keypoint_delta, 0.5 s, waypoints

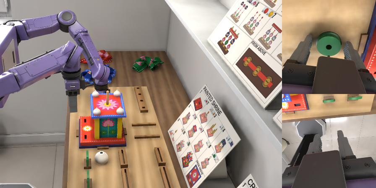R -213 713 1134, 1 100 -1, 24 -1 -97, 39. L -148 987 1553, 0 100 0, -11 0 -99, 76. Base. Camera 1012, 3 50 87, 100 -6 0

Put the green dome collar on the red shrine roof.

R500500500 L500501500504500529497500470 B500500500
